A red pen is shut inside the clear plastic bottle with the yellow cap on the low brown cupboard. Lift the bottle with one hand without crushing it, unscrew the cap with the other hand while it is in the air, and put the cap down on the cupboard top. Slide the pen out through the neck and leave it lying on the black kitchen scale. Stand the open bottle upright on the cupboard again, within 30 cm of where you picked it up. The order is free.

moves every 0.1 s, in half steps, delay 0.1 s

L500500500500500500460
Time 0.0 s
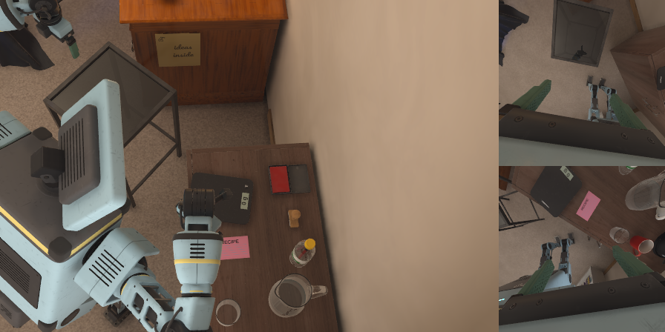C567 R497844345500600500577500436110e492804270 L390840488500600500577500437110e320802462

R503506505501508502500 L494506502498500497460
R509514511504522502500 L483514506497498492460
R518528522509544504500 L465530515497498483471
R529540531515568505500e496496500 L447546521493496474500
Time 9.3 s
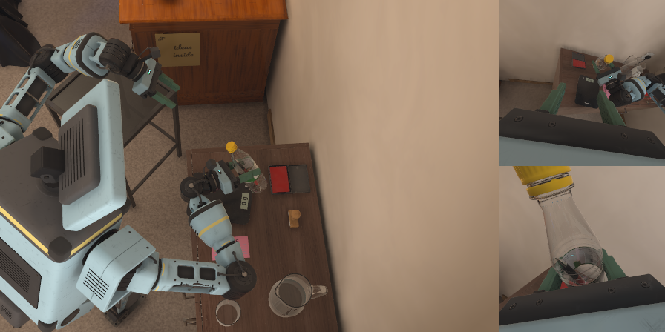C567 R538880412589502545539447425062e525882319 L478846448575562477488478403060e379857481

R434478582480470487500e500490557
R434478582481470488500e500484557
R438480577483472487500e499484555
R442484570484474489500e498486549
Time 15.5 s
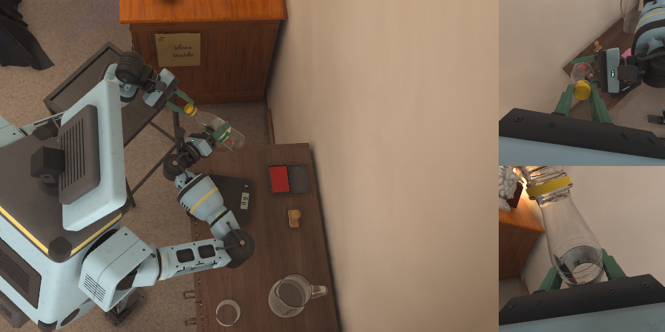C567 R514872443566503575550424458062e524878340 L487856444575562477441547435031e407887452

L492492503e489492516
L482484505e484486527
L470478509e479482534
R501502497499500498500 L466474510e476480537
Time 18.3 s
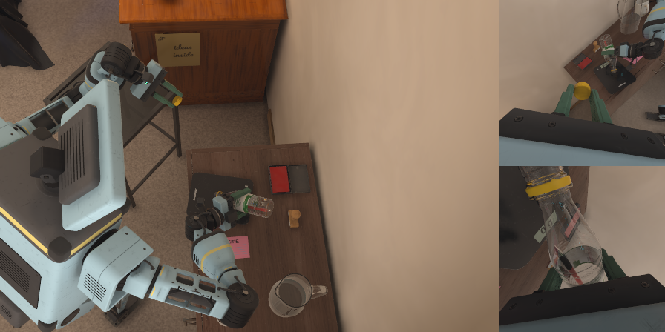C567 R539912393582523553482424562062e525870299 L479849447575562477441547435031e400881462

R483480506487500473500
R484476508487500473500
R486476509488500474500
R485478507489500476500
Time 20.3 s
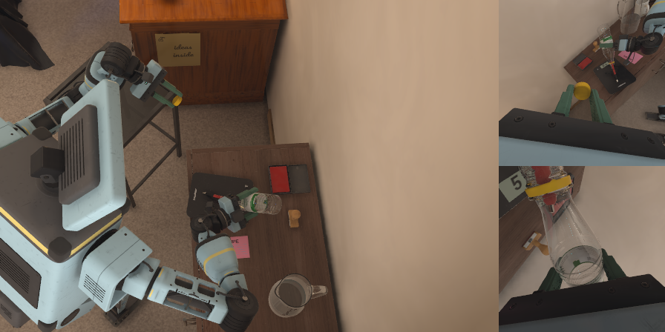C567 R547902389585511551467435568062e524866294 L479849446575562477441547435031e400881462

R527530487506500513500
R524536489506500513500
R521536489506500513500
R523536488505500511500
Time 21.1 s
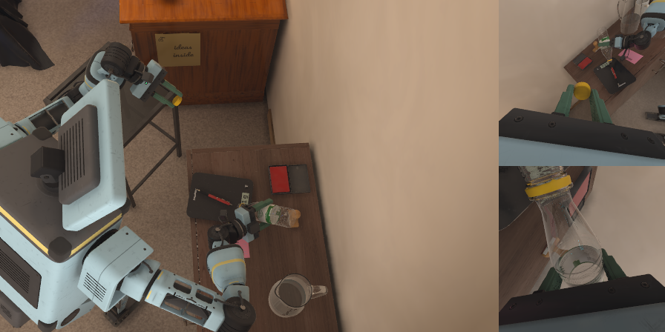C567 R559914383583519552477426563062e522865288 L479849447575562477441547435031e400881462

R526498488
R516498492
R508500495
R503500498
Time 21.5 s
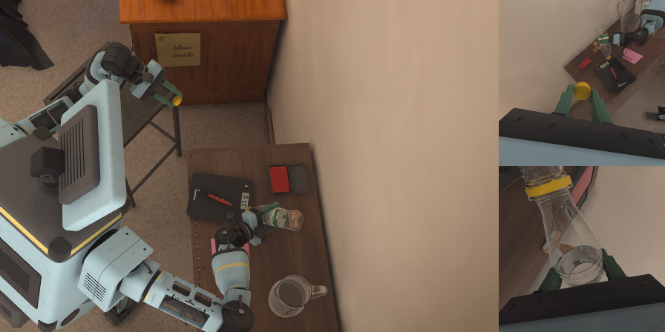C567 R564914381583519552477426563062e521864286 L479849447575562477441547435031e400881462

hold
hold
R500492500506502501500
R500482500511506502500
R502470496519510504500
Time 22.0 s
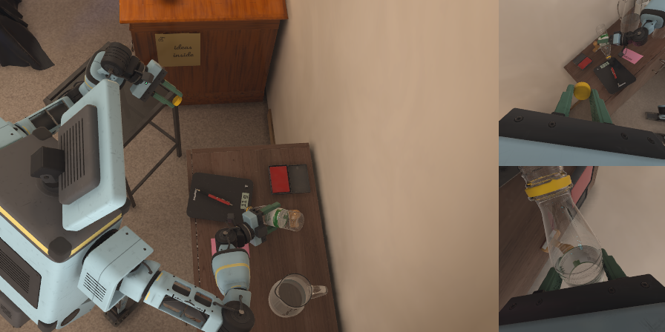C567 R565913381583519552478425562062e521864285 L479849447575562477441547435031e400881462

R506462494529512505500
R510462489534514505500
R512466485534516505500 L500500500502500499500
R514470481534516505500 L503500498504500495500
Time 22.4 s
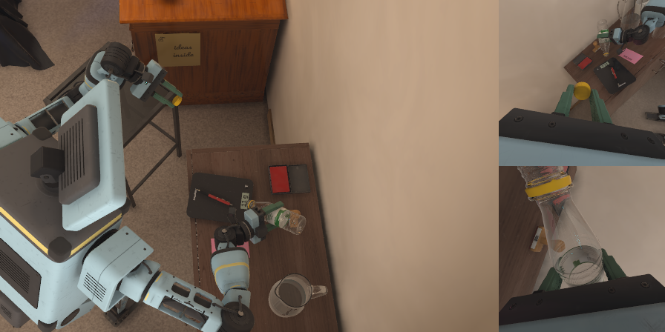C567 R566906379587512548486413548062e521863285 L479849447575562477441547435031e400881462

R516472480535516506500 L507500493505500490500
R516474480535516506500 L511502488510502482500
R516474480534514505500e502492503 L515500483515502474500
R515474479534516505500 L519500481516502469500
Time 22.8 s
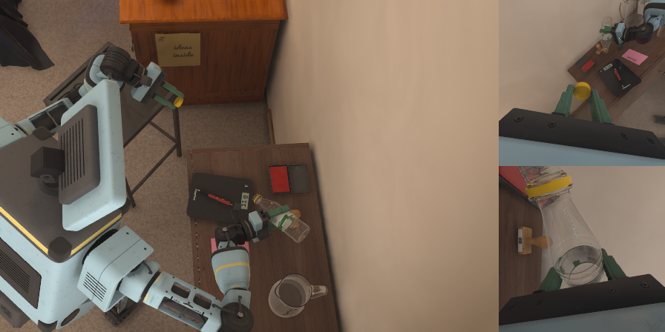C567 R569900375592505539494403525062e521863284 L480849445579557480444555438031e400884462

R516470480534516505500 L520500480517502468500
R514474481535516506500 L520500480519502467500
R515474479535516506500 L519498478518502465500
R515476479534516505500 L518498479516502466500
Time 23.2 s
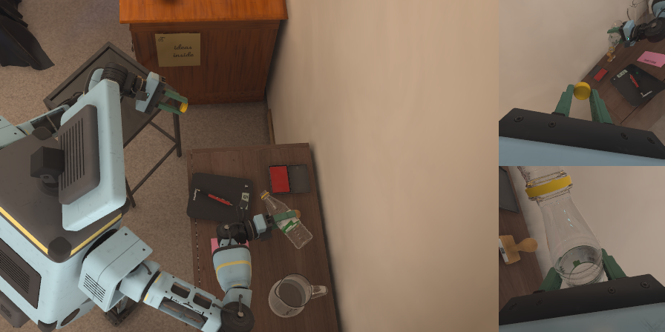C567 R573894371596500528500400499062e521862285 L485849441591539485459574447031e397893458

R515474479534516505500 L518498479517502468500
R515476479534516505500 L518498477519502467500
R515476479534516505500 L517498478518502465500
R516476480535516506500 L517500478516502466500
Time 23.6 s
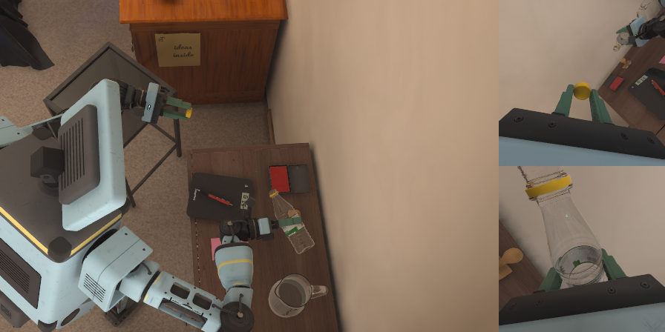C567 R576888366599498516503404474062e521861285 L489848436598517487479589459031e393902453

R514478481535516506500 L517498478517502468500
R513486480534516505500 L517498478519502467500
R513500480534516505500 L515498479519502467500
R513514480534516505500 L514500477517502468500e483522487
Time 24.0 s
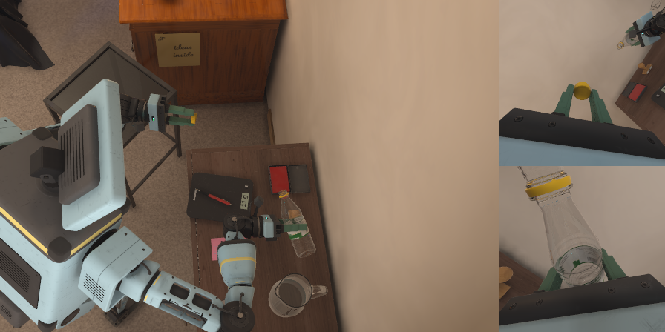C567 R579884362600500504502414449062e522861286 L492848431599494487502596472031e390910447

R513524483535514506500 L514500477516502466500e485516495
R513526483535514506500 L514498477516502466500
R512528481535516506500 L514498477517502468500e492508495
R512530481532516506500 L513498475519502467500e497500502
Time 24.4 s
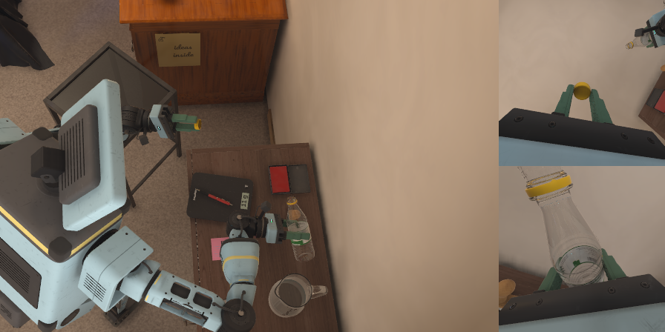C567 R582888358600505493499430428062e522863287 L496848426594472483526595485031e387914445

R511530484532516506500 L513500475519504467500e498490515
R511530484535516506500 L513500475517504468500
R511530484535516506500 L514498477516502466500
R512530481534516505500 L511500476516502466500
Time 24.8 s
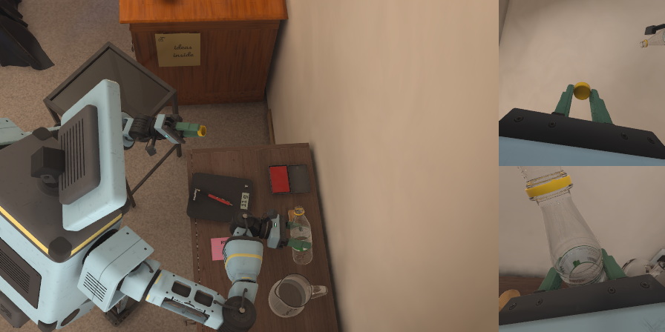C567 R584895354598513483492451413062e523864289 L498847421585452476548587497031e387912448

R511530484534514505500e502498503 L510502475519502467500
R511532484535514506500 L509502473519502467500
R511530484533516507500 L510500475517502468500e533454515
R510530482533516507500 L512500474517502468500e539448513
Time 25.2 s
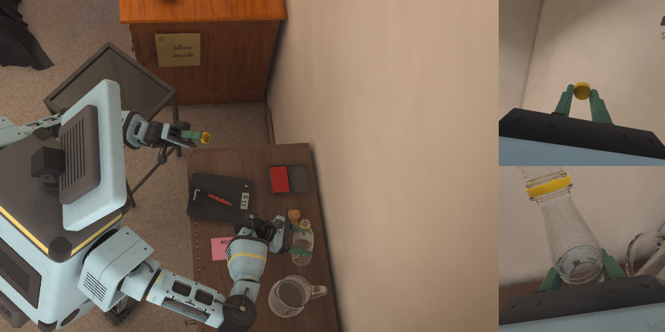C567 R587901350595522477483475405062e523865290 L501848415570436467569572508031e391903455

R510530486532514506500 L512502474517502468500e544452503
R509532487527510505500 L510504475517502468500e546456494
R506532491518508503500 L509502473519502467500e550456485
R503530493510504501500 L510504475517502468500e550460478
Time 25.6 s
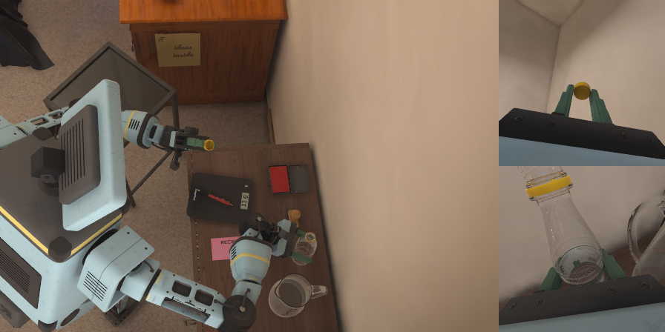C567 R589908347591532473473496404062e523866290 L503848410552426457585551515031e401893455

R500528500 L509504477515502472500e547462473
R500520500501500502500 L505502482512502478500e534470479
R500514500 L502500489508500486500e524478485
L501502494
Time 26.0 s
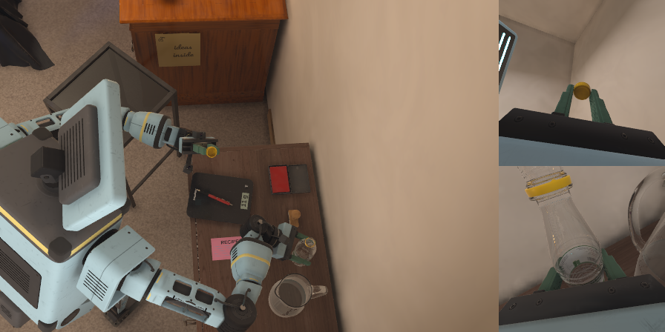C567 R590914346590534473471500404062e523867291 L505849405535423447594530518031e410885451

L501500497502500499500
hold
hold
R500500500500500500533
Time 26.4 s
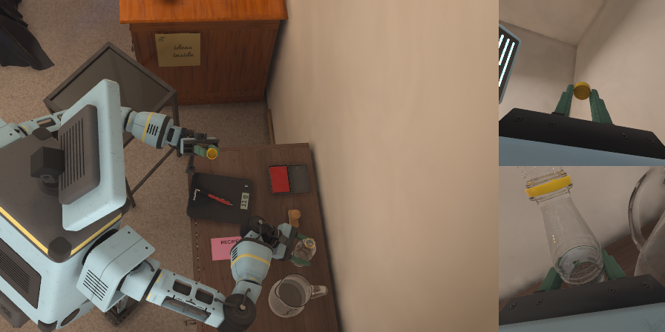C567 R589915346590534473471500404062e523867291 L505849404533423446594527519031e411883450

hold
hold
hold
hold
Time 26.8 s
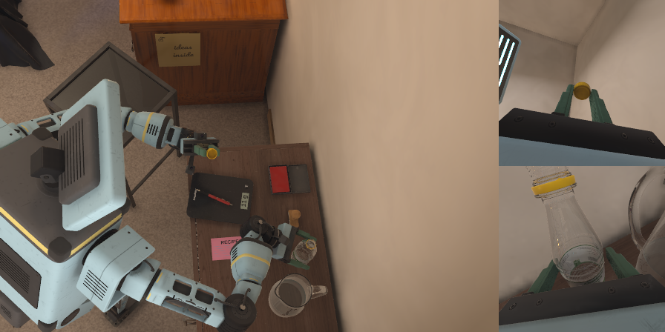C567 R589915346590534473471500404093e523867291 L505849404533423446594527519031e411883450

hold
R498500501
R488496503
R474490507
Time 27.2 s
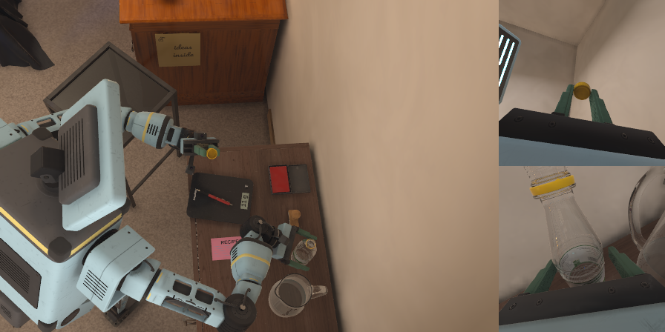C567 R589915346590534473471500404095e523867291 L505849404533423446594527519031e411883450

R455484514
R439478520
R432472524502500503500
R433468526505498508497
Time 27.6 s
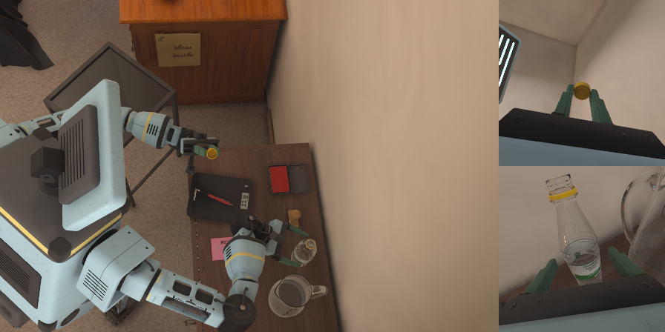C567 R580912349590534473471500404095e523867291 L505849404533423446594527519031e411883450

R441462530508494516500
R449458532511490524497
R456456532513486527500
R459454533514486529497
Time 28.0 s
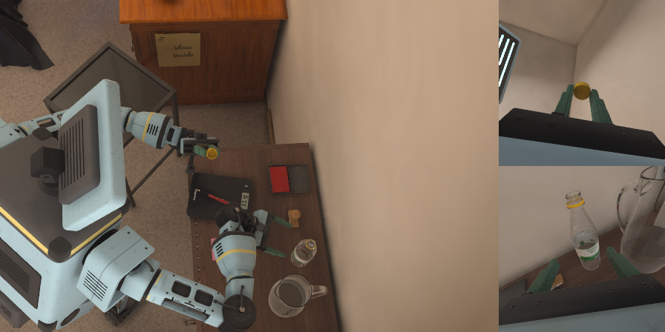C567 R567904355586546480476503403089e523865290 L505849404533423446594527519031e411883450

R459454536515486531500
R459456536515486531497
R457454537515484531500
R456454535515486531497
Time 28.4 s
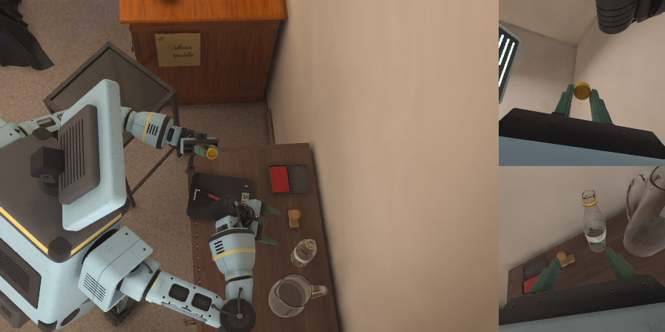C567 R557894363575566495486509401083e523860289 L505849404533423446594527519031e411883450

R456454535515486531500e504476502
R456452535516486533497
R456452535516486533500
R454452536515484531497
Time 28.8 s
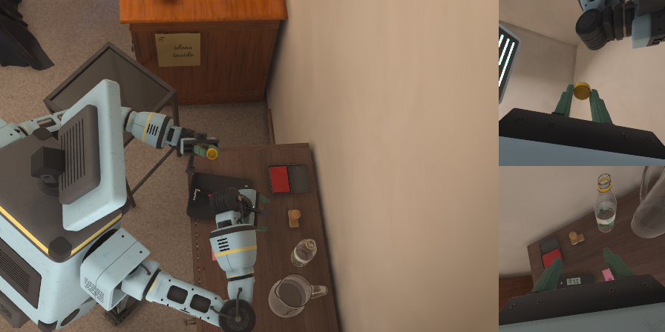C567 R547883370558581511493518402077e524855289 L505850404534423446594528519031e411884450

R456452535515484531500
R456452535515486531497
R453452534515486531500
R453450534515486531497
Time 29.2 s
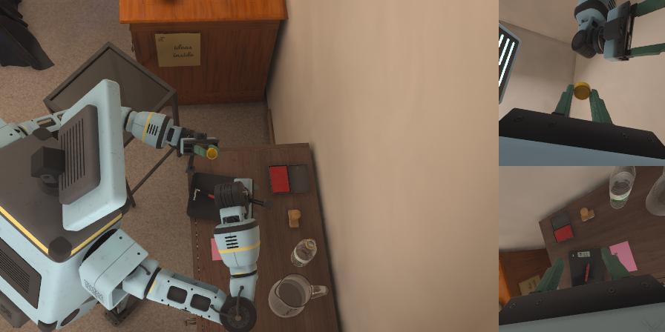C567 R537872378535590526500528404071e525853293 L505849404533423446594527519031e411884450

R453448534515486531500
R453448534515486531497
R453448534515486531500
R453448534515484531497
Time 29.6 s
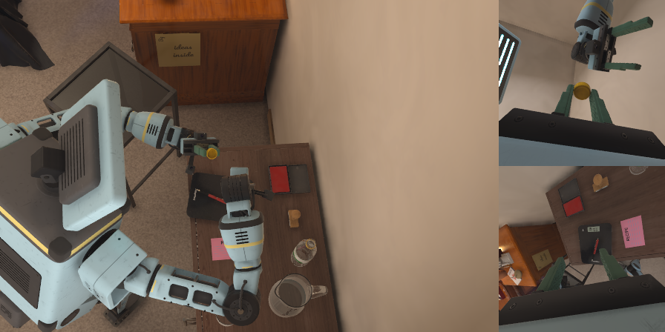C567 R527861386510591539502539408065e527852299 L505849404533423446594527519031e411884450

R453448534515484531500
R453446534516486530497
R454446532516486530500e505492530
R459450528513488527497e504492526
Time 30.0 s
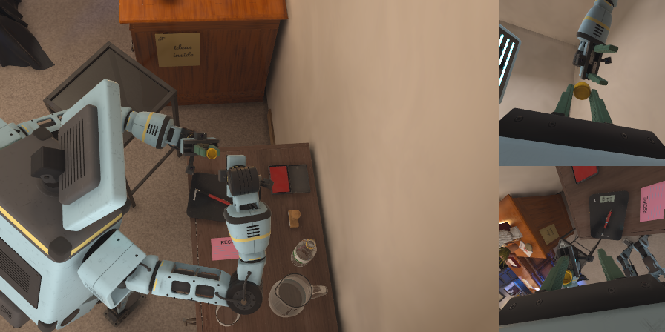C567 R516849393485586549502550413059e529851306 L505849404533423446594527519031e411884450

R469464522510490520500
R481478515506494513500
R492488505504498507500
hold
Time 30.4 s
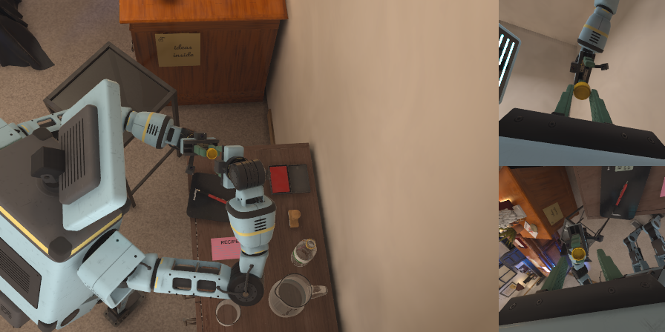C567 R509840398468578553500556417056e530850311 L505849404533423446594527519031e411884450

hold
hold
R495506508500500500495
R490510514
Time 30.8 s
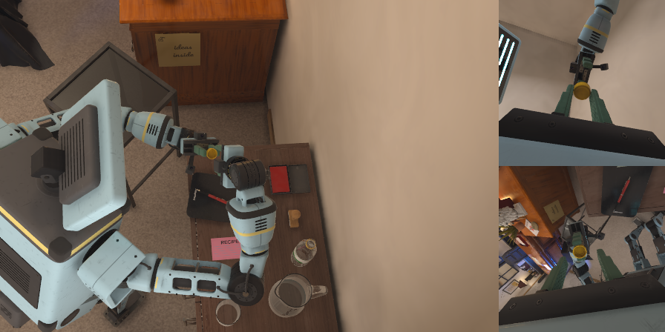C567 R509840398467577554500557418056e530850311 L505849404533423446594527519031e411884450

R485518521500500500495
R483524525
R483526525500500500497
R487524520
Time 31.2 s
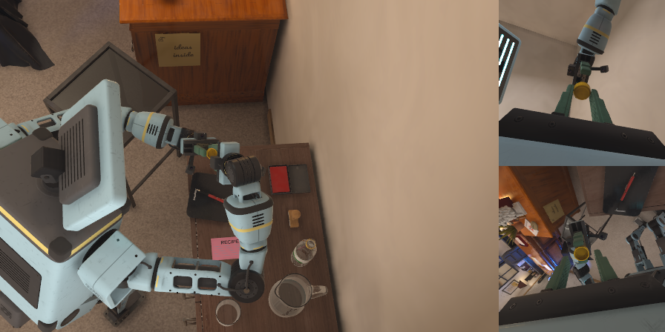C567 R506844402467578554499557418046e530851313 L505849404533423446594527519031e411884450

R491518513
R495510508
R498504504
hold
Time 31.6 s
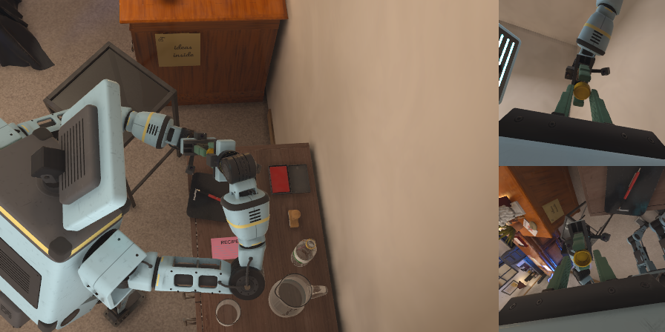C567 R504847405467577554499557418043e530853315 L505849404533423446594527519031e411884450

R500500500500500500495
hold
R500500500500500500495
hold
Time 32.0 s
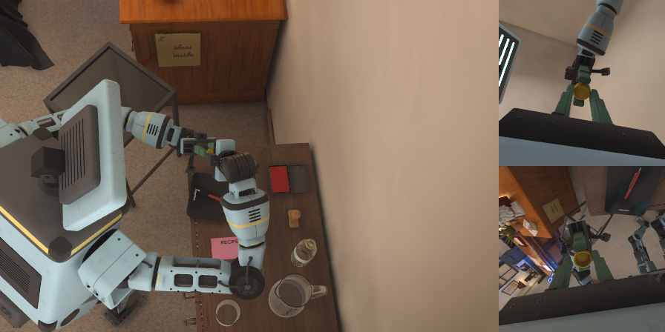C567 R504848405467577554499557418038e530853315 L505849404533423446594527519031e411884450

R500500500500500500495
hold
R500498500500500500495
hold
hold
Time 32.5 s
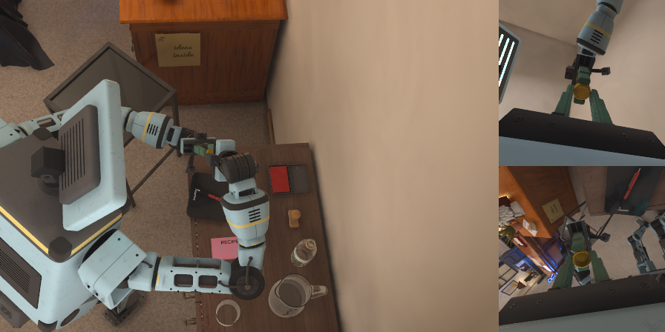C567 R504848405467578554499557418031e530853315 L505849404533423446594527519031e411884450

hold
L500500500500500500525
hold
hold
R500502500 L500500500
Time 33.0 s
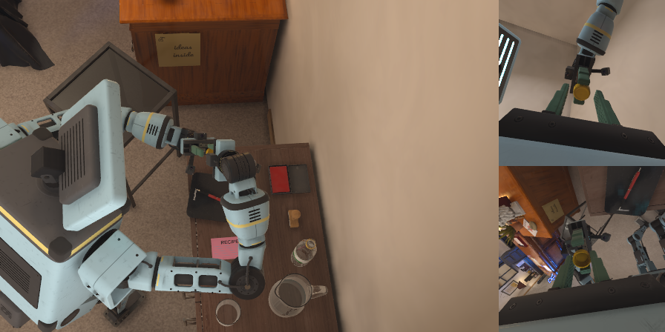C567 R504847405467578554499557418031e530853315 L505849404533423446594527519055e411884450

hold
hold
R504496495 L498504504
R509488487 L495512508
